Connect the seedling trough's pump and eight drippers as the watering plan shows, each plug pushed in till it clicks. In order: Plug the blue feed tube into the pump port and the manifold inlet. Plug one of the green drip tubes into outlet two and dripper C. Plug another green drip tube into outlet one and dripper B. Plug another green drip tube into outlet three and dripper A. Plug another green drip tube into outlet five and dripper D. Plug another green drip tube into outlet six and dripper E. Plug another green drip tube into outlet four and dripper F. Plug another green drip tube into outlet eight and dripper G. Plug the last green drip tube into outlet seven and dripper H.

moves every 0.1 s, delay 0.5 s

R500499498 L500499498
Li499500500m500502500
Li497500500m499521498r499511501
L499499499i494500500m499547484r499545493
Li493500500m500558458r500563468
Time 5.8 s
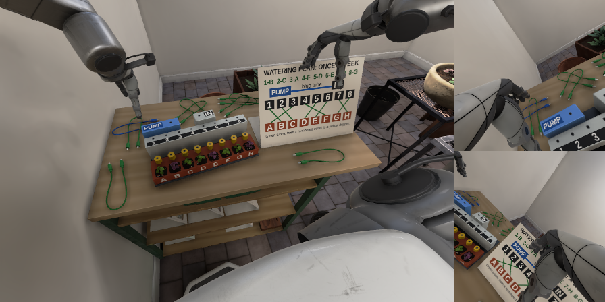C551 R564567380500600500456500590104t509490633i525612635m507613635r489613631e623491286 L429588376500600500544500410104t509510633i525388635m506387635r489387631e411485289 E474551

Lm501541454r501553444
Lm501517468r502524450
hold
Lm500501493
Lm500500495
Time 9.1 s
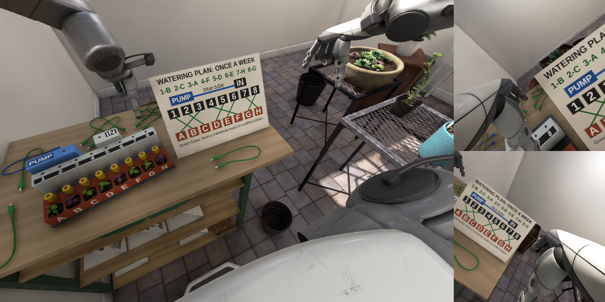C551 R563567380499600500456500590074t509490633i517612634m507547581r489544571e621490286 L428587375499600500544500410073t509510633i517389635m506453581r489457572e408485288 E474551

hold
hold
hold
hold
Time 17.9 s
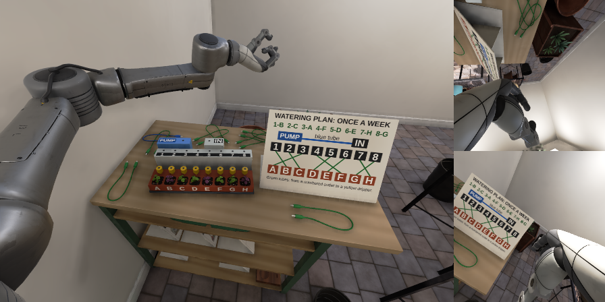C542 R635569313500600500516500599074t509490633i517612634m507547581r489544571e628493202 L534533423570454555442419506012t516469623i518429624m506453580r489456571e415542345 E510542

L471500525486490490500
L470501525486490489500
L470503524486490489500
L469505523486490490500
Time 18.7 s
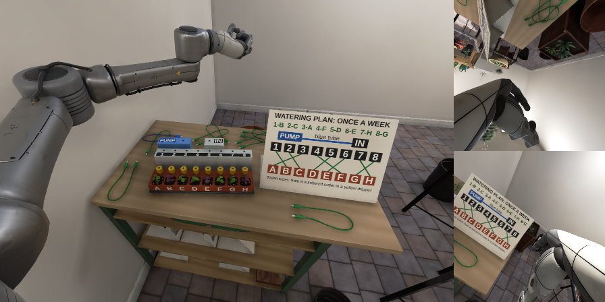C542 R635569313500600500516500599074t509490633i517612634m507547581r489544571e628493202 L510532447538468587418445516012t516469623i518429624m506453580r489456571e411541344 E510542

L469511518486490489500
L469513517486490489500
L469514516487490489500
L469516515487490489500
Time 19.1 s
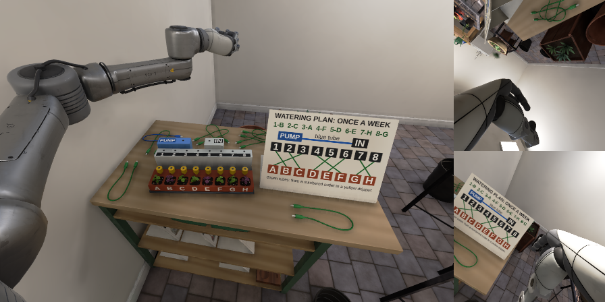C542 R635569313500600500516500599074t509490633i517612634m507547581r489544571e629493202 L497535457522482596409461513012t516469623i518429624m506453580r489456571e410540344 E510542

L470517513487489489500
L471517511487489489500
L471519510486490489500
L471519509486490489500
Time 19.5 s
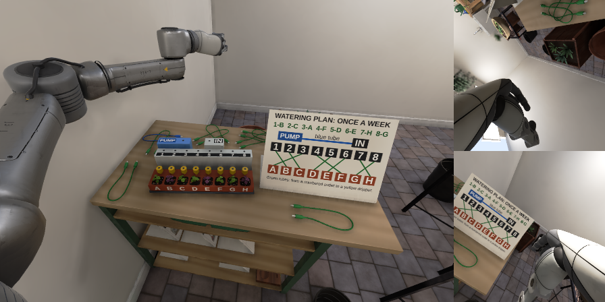C542 R635569313500600500516500599074t509490633i517612634m507547581r489544571e629493202 L484542465507499600403478506012t516469623i518429624m506453580r489456571e410539343 E510542

L472521507487490488500
L473521505487490488500
L473523504487489489500
L474522503487489489500
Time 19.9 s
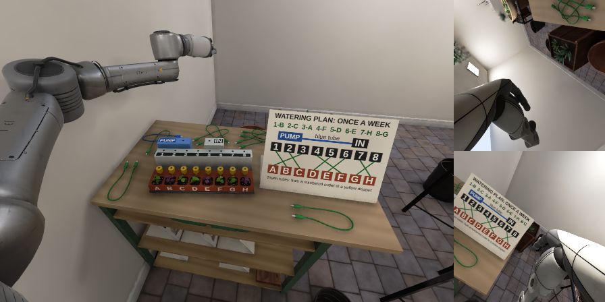C542 R635569313500600500516500599074t509490633i517612634m507547581r489544571e629493202 L471550471493518598400494494012t516469623i518429624m506453580r489456571e409538343 E510542

L476524501487490488500
L476523500488490488500
L477524498488489488500
L478526497487489488500
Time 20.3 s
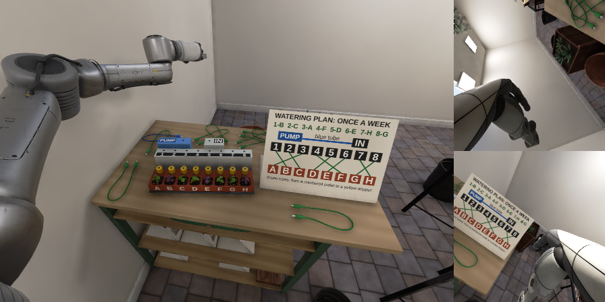C542 R635569313500600500516500599074t509490633i517612634m507547581r489544571e629493202 L460560474485538591402509480012t516469623i518429624m506453580r489456571e409536343 E510542

L480526495487490488500e517484503
L480524494488490489500e521483504
L482524492488489489500e520489504
L481524491488489488500e515497504
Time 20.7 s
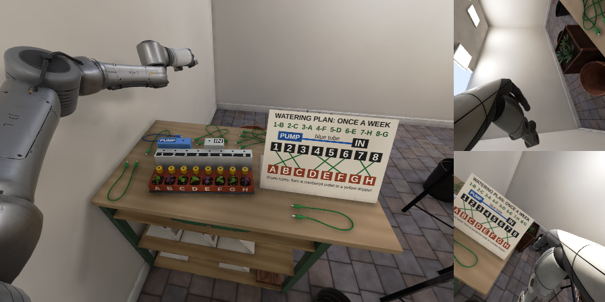C542 R635569313500600500516500599074t509490633i517612634m507547581r489544571e629493202 L450571475481557580409520464012t516469623i518429624m506453580r489456571e410534343 E510542

L483525489488489488500e509502503
L483526488487489488500e505507503
L485526487487490487500e503510502
L487525487489491488500e499512502
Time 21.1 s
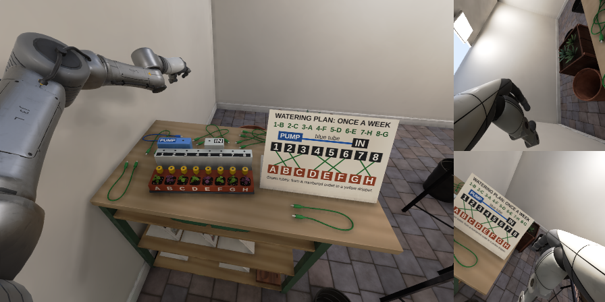C542 R635569313500600500516500599074t509490633i517612634m507547581r489544571e629493202 L441582473482573566420527447012t516469623i518429624m506453580r489456571e415529344 E510542

L492516490493494492500e498510502
L496505495
hold
hold
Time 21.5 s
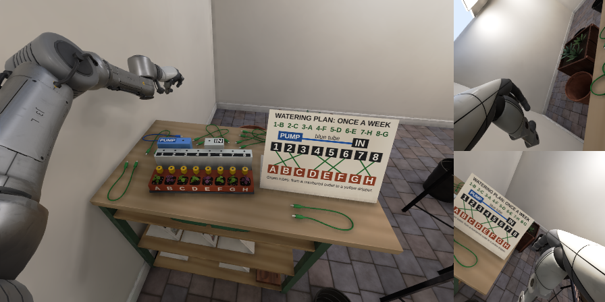C542 R635569313500600500516500599074t509490633i517612634m507547581r489544571e629493202 L435593469486586549434529431012t516469623i518429624m506453580r489456571e418529344 E510542

hold
L500499498
L500498497
L500498496
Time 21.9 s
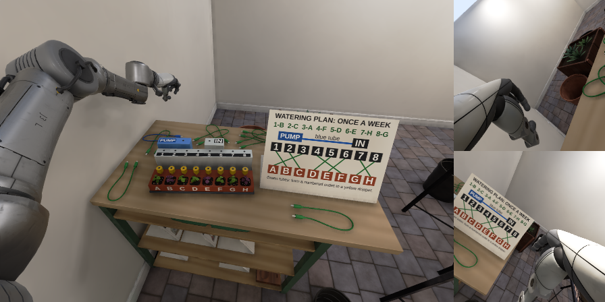C542 R635569313500600500516500599074t509490633i517612634m507547581r489544571e629493202 L432599466492591541442529424012t516469623i518429624m506453580r489456571e417531344 E510542

hold
hold
hold
hold
L495509493495496495500
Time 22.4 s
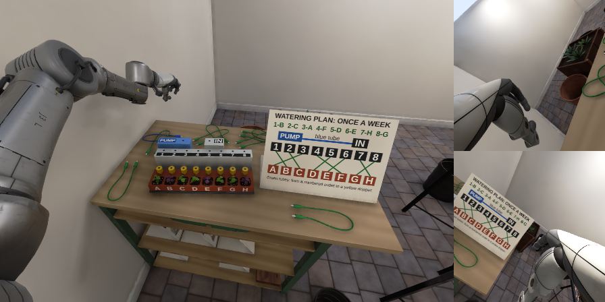C542 R635569313500600500516500599074t509490633i517612634m507547581r489544571e629493202 L432599466492591541442529424012t516469623i518429624m506453580r489456571e416531344 E510542

L491519487491492489500
L489525483489490487500
L489526483488489487500
L490525482488490487500
L492525481488490486500
